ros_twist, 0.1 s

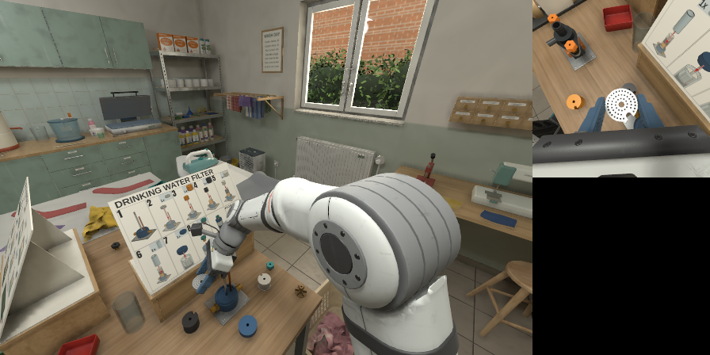R 335 453 216, -31 47 -83, 84 55 -1, 48. Base. Camera 12 175 720, 86 25 -44, 28 -96 0

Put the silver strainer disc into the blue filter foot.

twist: {linear: {x: 0.145, y: 0.019, z: 0.036}, angular: {x: -0.11, y: -0.07, z: -0.03}}
gripper: {position: 0.037}
cmd_vel: {linear: {x: 0.000, y: 0.000}, angular: {z: 0.00}}
